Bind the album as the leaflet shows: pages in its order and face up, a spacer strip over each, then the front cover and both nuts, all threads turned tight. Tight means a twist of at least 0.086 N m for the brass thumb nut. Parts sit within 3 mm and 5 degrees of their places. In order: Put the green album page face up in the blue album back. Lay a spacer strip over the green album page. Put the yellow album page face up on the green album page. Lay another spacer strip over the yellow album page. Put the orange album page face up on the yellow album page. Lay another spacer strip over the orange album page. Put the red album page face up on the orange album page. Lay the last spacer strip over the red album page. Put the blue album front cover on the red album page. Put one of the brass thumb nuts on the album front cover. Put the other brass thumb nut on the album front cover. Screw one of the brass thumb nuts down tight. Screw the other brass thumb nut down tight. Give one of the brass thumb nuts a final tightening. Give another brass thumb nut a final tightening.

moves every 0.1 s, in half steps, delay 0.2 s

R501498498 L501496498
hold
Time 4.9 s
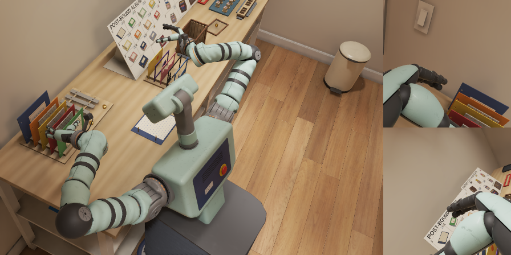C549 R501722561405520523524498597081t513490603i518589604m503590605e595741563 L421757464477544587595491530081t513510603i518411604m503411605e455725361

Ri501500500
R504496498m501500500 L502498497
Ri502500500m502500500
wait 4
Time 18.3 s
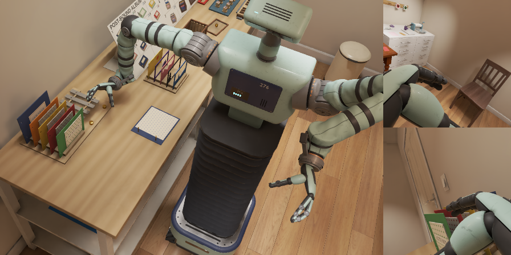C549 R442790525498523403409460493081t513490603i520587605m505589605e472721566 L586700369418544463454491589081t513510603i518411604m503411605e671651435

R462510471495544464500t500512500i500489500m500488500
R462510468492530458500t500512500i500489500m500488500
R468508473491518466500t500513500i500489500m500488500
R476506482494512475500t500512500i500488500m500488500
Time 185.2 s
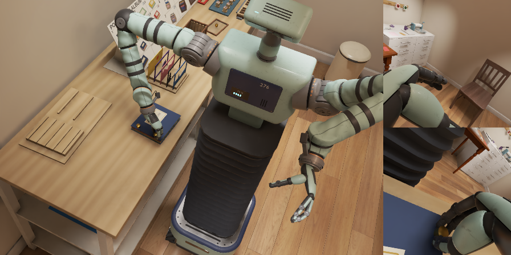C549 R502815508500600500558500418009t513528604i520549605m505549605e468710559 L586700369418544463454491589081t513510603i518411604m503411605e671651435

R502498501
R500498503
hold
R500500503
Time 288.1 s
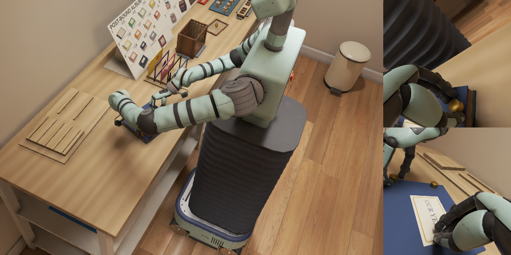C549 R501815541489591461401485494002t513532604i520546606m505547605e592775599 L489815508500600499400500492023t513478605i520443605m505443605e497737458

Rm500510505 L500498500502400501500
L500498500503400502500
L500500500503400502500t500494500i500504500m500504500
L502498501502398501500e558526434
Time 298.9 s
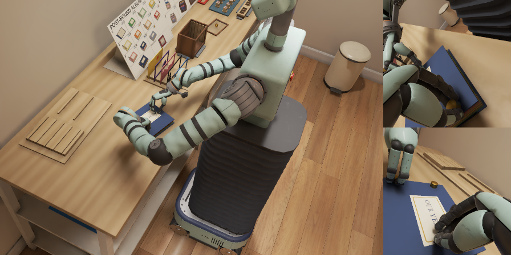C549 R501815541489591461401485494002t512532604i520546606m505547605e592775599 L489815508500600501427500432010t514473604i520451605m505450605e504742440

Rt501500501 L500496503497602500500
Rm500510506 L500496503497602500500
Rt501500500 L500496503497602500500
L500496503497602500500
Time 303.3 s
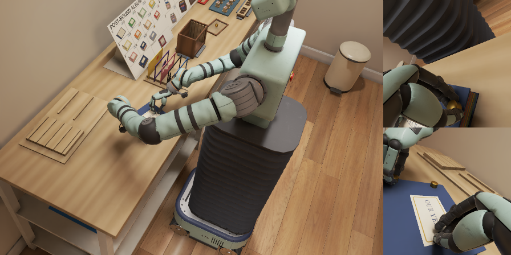C549 R501815541489592461401485494002t513532604i520546606m505547605e592775599 L489815508500600501401500484010t514474604i520452605m506451605e499739450

Rm500509506 L500498503499600502500
L500498503499602502500t498484494
L500496503498602503500
L500496503498602503500
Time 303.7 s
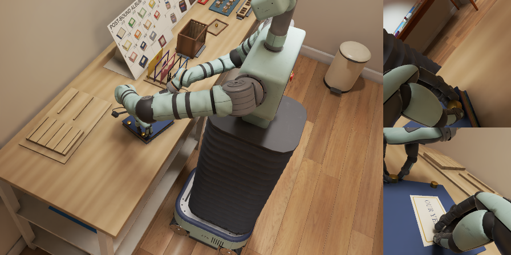C549 R501815541489591461401485494002t513532604i520546606m505547605e592775599 L489815508501600501418500557010t515473604i520451605m506451605e495732468

L500498503499602502500
L502496504499596502500t498489496i499505498m499506498
L503496502499564502500t500496499i500502499m500502499e497482513
Lt500501500i500499500m500500499
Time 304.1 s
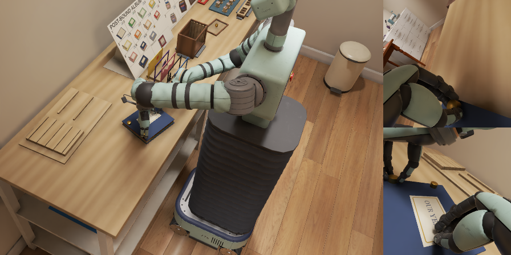C549 R501815541489591461401485494002t512532604i520546606m505546605e592775599 L489815508500600500489500599010t514473604i520451606m506450606e494722479

L502498501500468500500t500501500m500499500
L500498503500422500500t500502500i499499500m500498500
L500498500500404500500t500502500i499498500m500498500
L500498500500400500500t500505500i500494499m500494499
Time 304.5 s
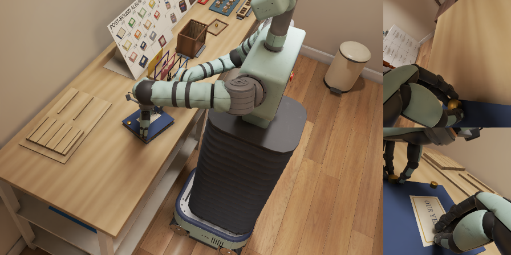C549 R501815541489591461401485494002t512532604i520546606m505547605e592776599 L489815508500600500480500598014t514474604i521449606m506448606e494723479

L500500500502400501500t499503500i499494499m500495499
L498500499502400501500i500496499
L500498497500400500500t499500500i500499500m500499500
L500498497500400500500t499500500
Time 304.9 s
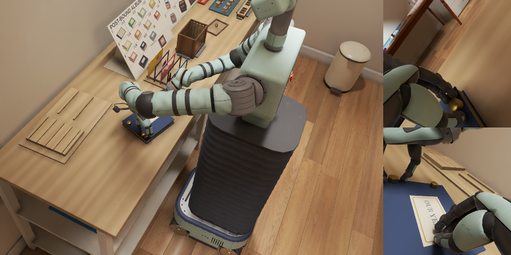C549 R501815541489591461401485494002t512532604i520546606m505547606e592775599 L489815508500600500418500557022t514478604i520443605m506443605e495730471

Rm500510505 L498500499502400501500
L500500500502400501500e531538410
L500500500502400501500
L498498499502398501500
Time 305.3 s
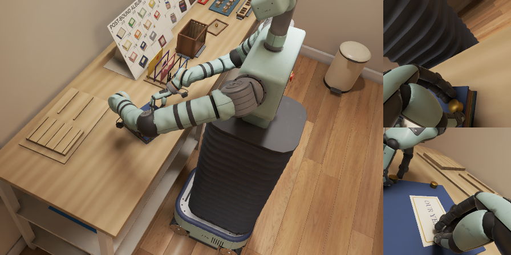C549 R501815541489591461401485494002t512532604i520546606m505547605e592775599 L489815508500600499404500474023t513478604i520443605m506442605e499739451

L500498497503400500500m499501500
L501500498502400501500t500498500i500502500m499503500
L500500500502398501500t500496500i500504500m500505500
Rm501510504 L500498503503406502500i500504500
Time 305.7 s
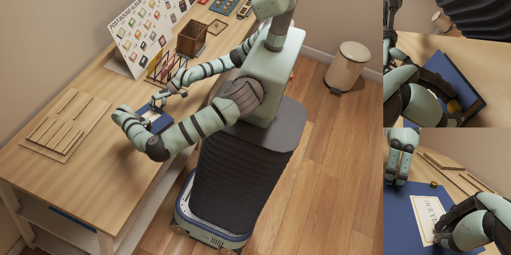C549 R501815541489591461401485494002t512532604i520546606m505547605e592775599 L489815508501600499442499419023t513478604i520443605m506443605e506743436

L502496504503438502500t500496500i500504500m500505500
L502496504503470502500t500497500i500504500m500505500
Lt500501500i500504500m500505500
Rm500509505 Li500505500m500499500
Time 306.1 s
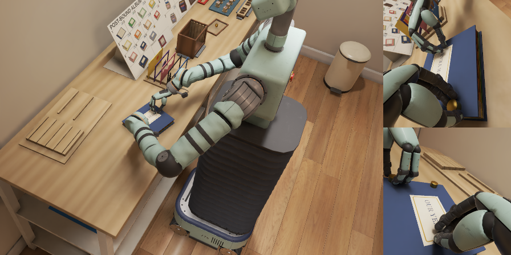C549 R501815541489592461401485494002t513532604i520546606m506548605e592775599 L489815508501600500497500400014t513475605i520448605m505448605e516747424

R503518500 L499498502i500505500
Lt500496500i499501500m500503499
L500498500500506500500t501491498i499503498m500506498
L500500500500542500500
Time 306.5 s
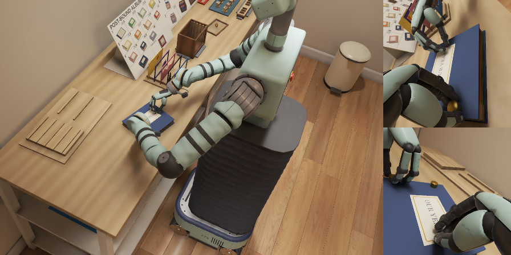C549 R501815541489591461401485494002t513532604i520546606m506548605e592775599 L489815508500600500498500400014t513476605i521451606m506448605e516747424

Rm500508505 L500500500498582499500t501491497i499504498m499506498
Rt500499501 L499498502498598499500t500490497i499505498
L499498502500602500500t500489496m499507497
L499498502500602500500t499487496i498506498m500507497
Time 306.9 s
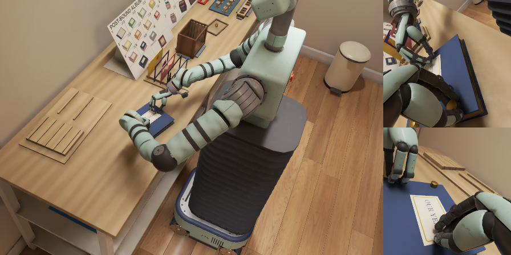C549 R501815541489591461401485494002t512532604i520546606m506548605e592775599 L489815508500600500458500409011t514474604i520451605m505450605e511745428

L499498502498600499500t499486496i498506498m500507497
Rm499508505 L500496503498602499500t499485495i498507498m500508497
Rt501498500 L500496503497602500500
L500496503497602500500
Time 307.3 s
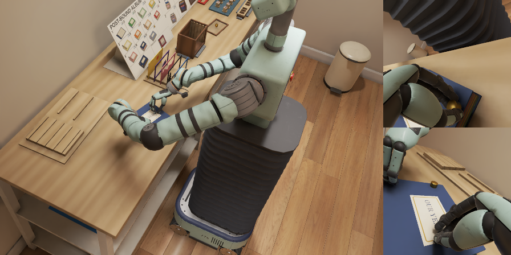C549 R501815541489592461401485494002t513533605i520546606m506547605e592775599 L489815508500600501406500465010t514473604i520451605m505451605e501740445

Rm500508505 L500496503497602500500
L500496503497602500500
R504520501t499500500 L500496503499602502500
Rt499501500 L500496503499602502500
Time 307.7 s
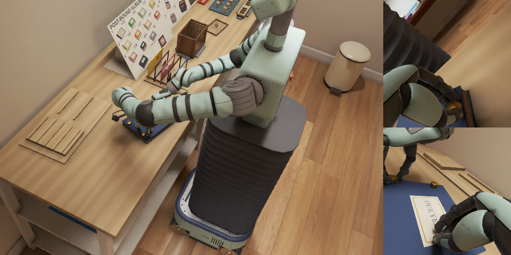C549 R501815541489591461401485494003t513531605i520546606m505546605e592775599 L489815508500600500413500549009t514473604i520451605m505451605e495732468

L500496503499602502500
L500496503499602502500
L502496504499596502500t498489497i499505498m500506497e498472526
L502496504500564500500t499496499i500502499m500502499
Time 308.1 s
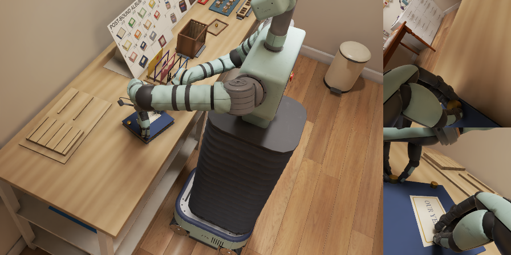C549 R501815541489591461401485494002t513532605i520546606m505547605e592775599 L489815508500600500472500596009t514473604i520451605m505451606e494724478

Rt499500499 Lt500501500i500499500m500499500
L502498501499468502500t500502500
L502498501499422502500t500502500i499499500m500499500
Rm501509505 L502498501500404500500t500503500i499498500m500498500
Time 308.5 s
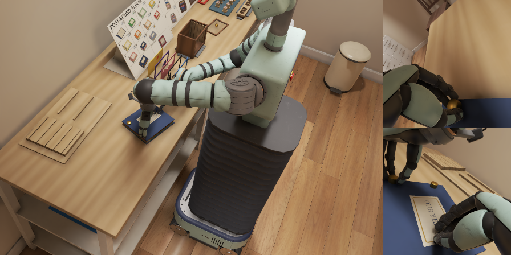C549 R501815541489591461401485494002t512532604i520546606m505547605e592775599 L489815508499600500489500599013t514474604i520449606m505449606e494723479

Rt501500501 L500498500501400498500t500505500i499495499m500494499
L498498499501400498500t499503500i500495499m500494499
R503518500m500509505 L500500497500400500500
L500500497500400500500i500498500
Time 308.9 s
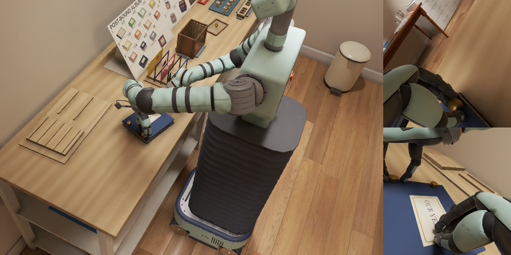C549 R501815541489591461401485494002t512532604i520546606m506547605e592775599 L489815508500600500430500571020t514478604i519445605m505446606e495728474

L498498499502400501500
Rt500499500 L500498497502400501500i500501500
L501500498502400501500m500501500e529536409
L500500500502400501500
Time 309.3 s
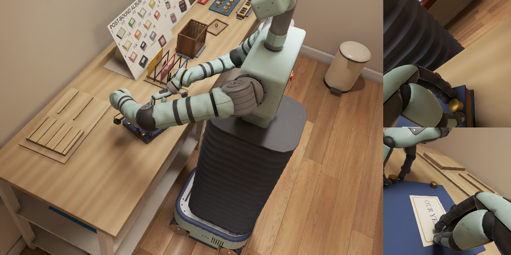C549 R501815541489591461401485494001t513532605i520546606m506547605e592775599 L489815508500600499400500502023t513478604i520442605m505442605e496735461

L498498499503398500500
L501498498503400500500
Rm500510505 L501498498502400501500t500498500i500501500m500503500
L500498500502400501500t500496500i500503500m500505500
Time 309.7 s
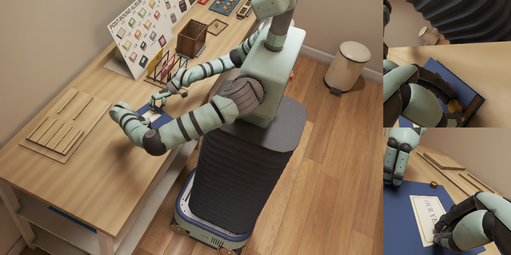C549 R501815541489591461401485494002t513532605i520546606m505546605e592775599 L489815508501600499434500425023t513478604i520443605m505443605e506743436

Rt500499499 L500498503503406502500t500496500e551520441
L502498504503436502500t500496500i500503500m500505500
Rt500500499 L502498504503470502500t500496500i500503500m500505500
Rt500500501 L500498503t500501500i500503500m500505500
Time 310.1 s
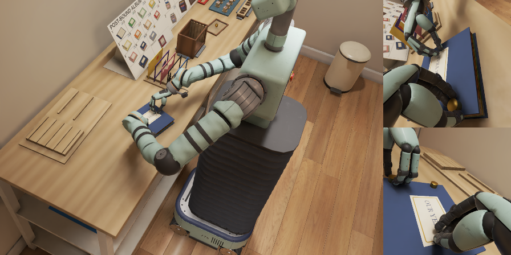C549 R501815541489591461401485494002t513532604i520546606m505547605e592775599 L489815508501600499490499400016t513475604i520446605m505448605e514746426

Li500504501m500500499
L500498500500500500500
L500498500i500505500m500499499
Li500507499
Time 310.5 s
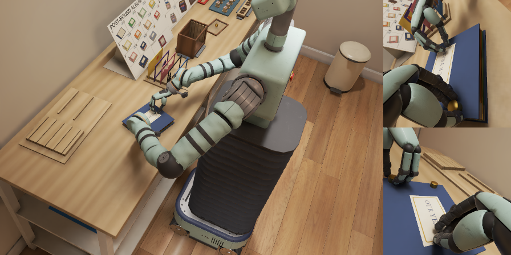C549 R501815541489591461401485494002t513532605i520546606m505547605e592775599 L489815508500600500498500400014t513476605i520449606m505449606e516747424

L499498502500508500500t500494499i500504498m500503499
L500500500500544500500t501489497i499505497m500505498
Rt500500499 L500500500498580499500t501490498i499504498
R502520501 L499498502498598499500t501491497i498506498m500505498
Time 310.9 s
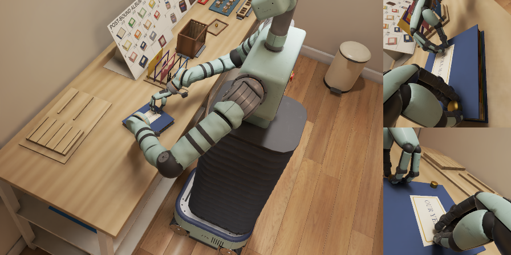C549 R501815541489591461401485494002t513532605i520546606m505547605e592775599 L489815508500600500491500400012t513475604i521452606m505449605e516747424

L499498502500602500500t501490497
L499498502500602500500t500488497i498507498m499506498
L499496502498602499500t500486495i499508497
Rt500500501 L498496503498602499500t500485495m499506497
